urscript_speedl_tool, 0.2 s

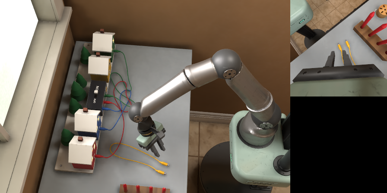R 57 1361 559, 37 87 -32, -65 0 -76, 25. Camera 1441, 0 86 51, 100 0 0

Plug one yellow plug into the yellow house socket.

speedl(in_tool([0.034, 0.026, 0.131, 0.49, 0.00, -0.86]), a=5)
rq_move(198)
